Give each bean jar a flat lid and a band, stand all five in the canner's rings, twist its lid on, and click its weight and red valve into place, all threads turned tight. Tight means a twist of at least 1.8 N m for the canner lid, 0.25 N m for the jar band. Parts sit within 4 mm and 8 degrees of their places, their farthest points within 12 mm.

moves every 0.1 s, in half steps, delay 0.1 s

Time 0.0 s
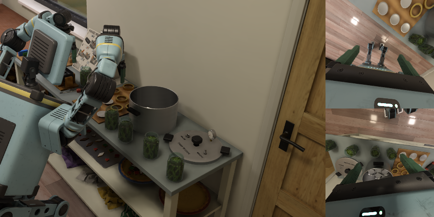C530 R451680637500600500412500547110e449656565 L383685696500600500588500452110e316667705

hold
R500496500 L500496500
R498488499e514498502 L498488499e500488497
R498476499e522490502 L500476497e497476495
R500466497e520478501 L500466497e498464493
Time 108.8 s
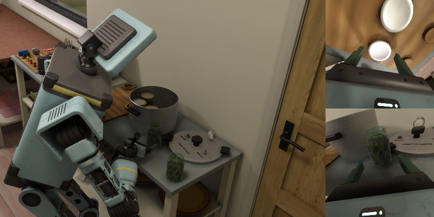C530 R496757623552522583585500447098e478744501 L418761745500600500438500422087e360695696

L503506499
hold
L500500500498500499472
L500500500
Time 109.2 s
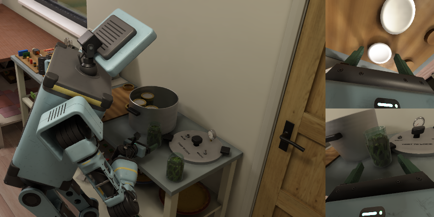C530 R496757623552522583585500447098e478744501 L418763745500600500438500422087e360695696

L500500500500500500500
hold
hold
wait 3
R507502511 L506478497500498500500e500500500
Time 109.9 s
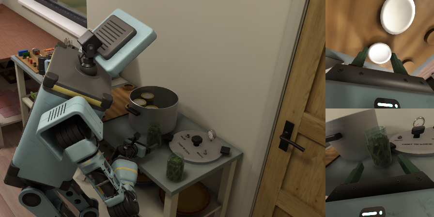C530 R496757623552522583585500447098e478744501 L418763745500600500438500422064e360695696

R516506523 L516452493500496500500e502496504
R525506536 L530432488500492500500e507488511
R529506542 L541422482500488500500e513486517
R531506546 L554418476500484500500e521484524
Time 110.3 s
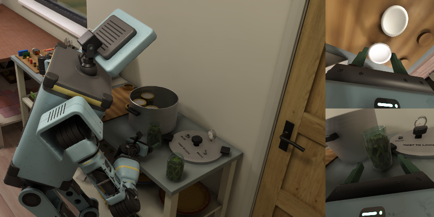C530 R499758628552522583585500447098e479744506 L421754743500600500440500420064e361694697

R529506545 L564420470498480499500e530482532
R523504539 L572428464498476499500e539480537
R518504529500500500472 L578438458500476500500e543466541
R511500516 L582446451500474500500
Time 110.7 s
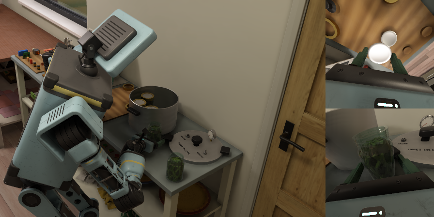C530 R505759637552522583585500447098e481743515 L435737737500600500453500412064e366690703

L582456446498472499500
L584458443498472499500
L585464441498472499500
L584470436500470500500
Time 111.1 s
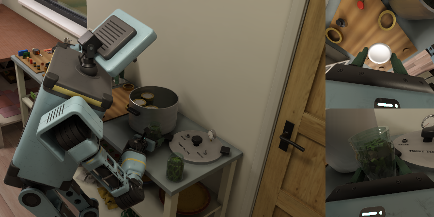C530 R507759639552522583585500447075e482743517 L452726726500600500471500404064e378684712

L582474432500470500500e580480530
L579478428498470499500e582482527
L578480425498470499500
L574484421498470499500
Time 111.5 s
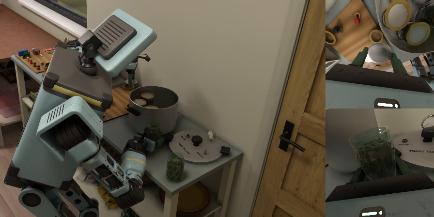C530 R507759639552522583585500447075e482742517 L470720711499600500493500400064e395679719

L571486419499470497500
L567488417499468497500
L565488413498468499500
L563490409498470499500
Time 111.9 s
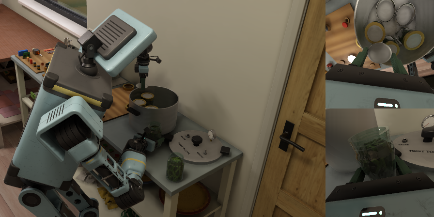C530 R507759639552522583585500447075e482742517 L486717694500600500515500401064e415673722

L559492407498470499500e597468489
L553496406500470500500e598468479
L551498405498470499500e594472474
L549506401498470499500e597478464
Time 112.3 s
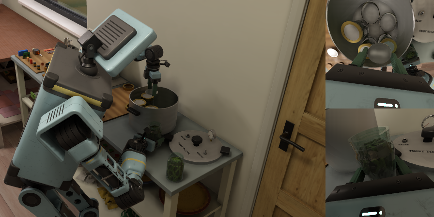C530 R507759639552522583585500447075e482742517 L498716674500600500537501407064e436666719

L544512401498468499500e592484461
L538522404498470499500e585488457
L533532413498474499500e577492455
L523534433498480499500e559500463
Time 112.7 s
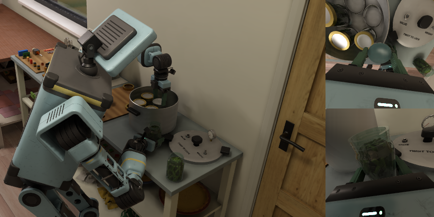C530 R507759639552522583585500447075e482742517 L508718653500600500557500418064e457662710

L515534455500486500500e540510475
L508520479
hold
hold
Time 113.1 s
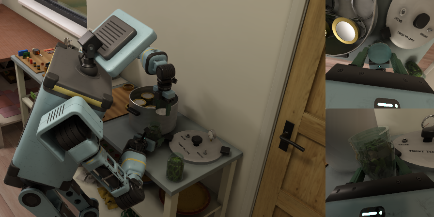C530 R507759639552522583585500447075e482743517 L512725643499600500566501425064e467663704

hold
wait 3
R497496501
hold
hold
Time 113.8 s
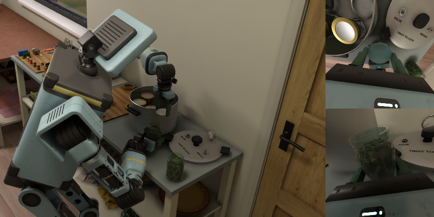C530 R507759639552522583585500447075e482743517 L512725643500600500566500425064e467663704

hold
L489514491
L477528480
R500498500 L471542474
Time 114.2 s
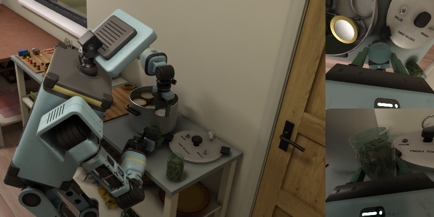C530 R507759639552522583585500447075e482743517 L510727642500600500566500425064e467664704

L471548474498500499500
L472548477
L478538482
L487524490
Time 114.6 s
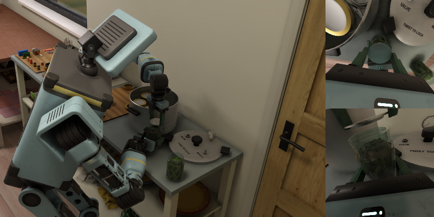C530 R507759639552522583585500447075e482743517 L504736636500600500566500425064e468668704

L496512495
hold
L498508499500500500515
hold
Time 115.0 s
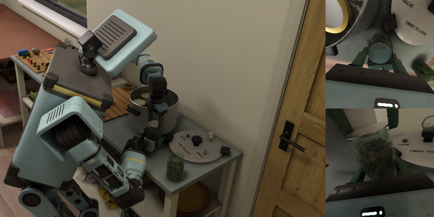C530 R507759639552522583585500447075e482743517 L503738636500600500566500424067e469669703

hold
hold
hold
hold
L500478500
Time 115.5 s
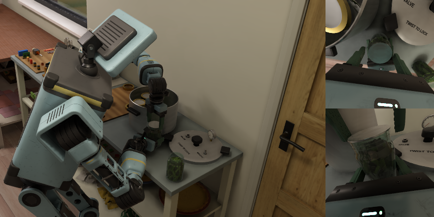C530 R507759639552522583585500447075e482743517 L503739636500600500566500424079e469670703

L500452500e495472501
L500424500e491460504
L497408505500500500512e485458505
L495416525500506500500e470464515
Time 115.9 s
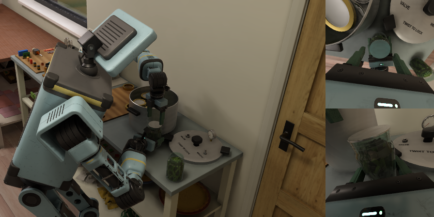C530 R507759639552522583585500447075e482743517 L503730636500600500566500424079e468665703

L495436548500514500500
L491468578501520503500
L485488600502526501500
L480498609500528500500
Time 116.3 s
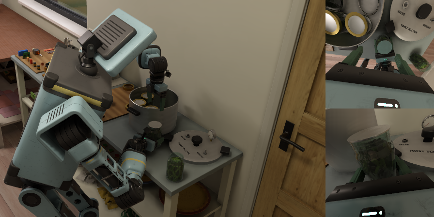C530 R507759639551522583585500447075e482742517 L502716645500600500558500419091e459660709

L474500608500530500500
L471500606502530501500
L467500604502530501500
L463500603503528499500
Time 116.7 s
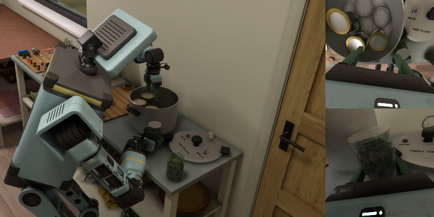C530 R507759639552522583585500447075e482742517 L497716669500600499539499408091e438666718

L456500602503528499500
L451502599502530501500
L448500597502530501500
L444500595502530501500
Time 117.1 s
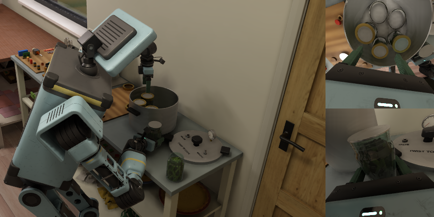C530 R507759639551522583585500447075e482742517 L488716691500600499519499402091e418672722

L440500590502530501500e419524492
Re503502499 L439506585502528501500e427530490
L441516577500526500500
L459542555500518500500
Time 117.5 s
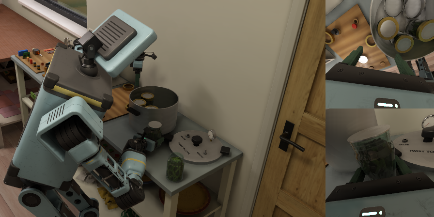C530 R507759639552522583585500447075e482743517 L475716710500600500497500400091e401677720

L475574531502510501500
L491594511502506501500
Re500498500 L499604502e494506499
L502606501e503506499
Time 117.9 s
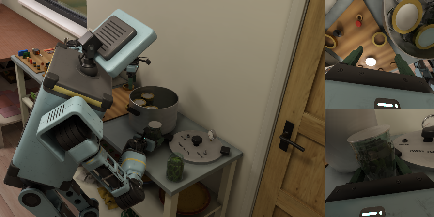C530 R507759639552522583585500447075e482743517 L469730718500600499487499401091e392679718

L502602501e506502501
L498584499
L499558497
R500500500 L498506499502500501500
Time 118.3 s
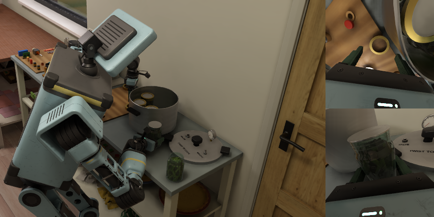C530 R507759639552522583585500447075e482742517 L469747718500600498487498401091e393680718

hold
hold
hold
hold
L500492500502504501500
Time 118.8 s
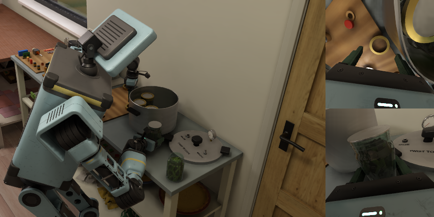C530 R507759639552522583585500447075e482742517 L469748718500600499487499401091e393680718

L500482500502508501500
L499480502502520501500
L498484503500532500500
L496492502500538500500
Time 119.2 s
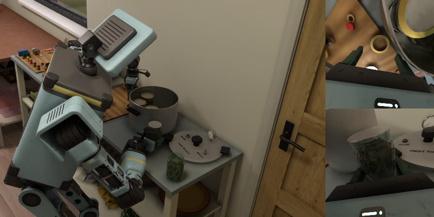C530 R507759639552522583585500447075e482742517 L469745719499600500476500403091e393680718

L495496504500538500500
L495500504500538500500
L495502504500538500500
L495506504502538501500e496506495
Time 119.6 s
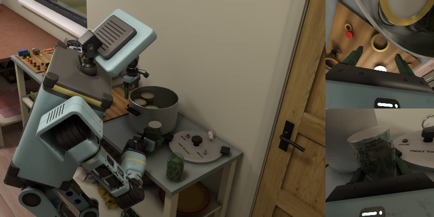C530 R507759639552522583585500447075e482742517 L468744719500600500450500414091e392680718

L497510505502534501500
L499516502500526500500
L499524502500516500500
L500528500
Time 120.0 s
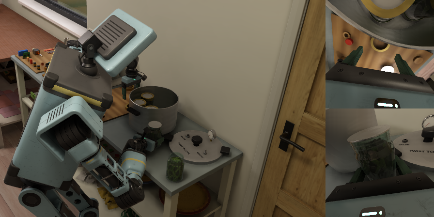C530 R507759639552522583585500447075e482742517 L467747720499600500431500427091e392680718

L500530500
L500530500
L500528500
L500518500
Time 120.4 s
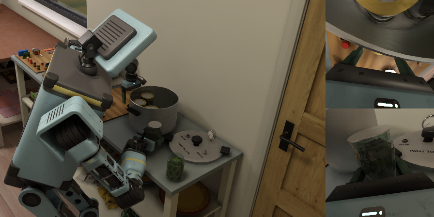C530 R507759639552522583585500447075e482742517 L467754720499600500430500428091e393680718

hold
hold
hold
L502518497
L505536496
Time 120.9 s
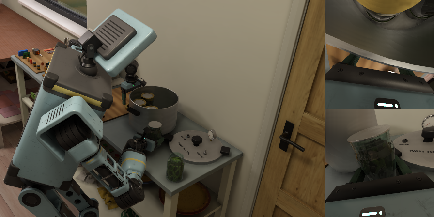C530 R507759639552522583585500447075e482742517 L467755720500600500431500428091e394679718

L505544496
L502540497
L499526497498500499500
hold
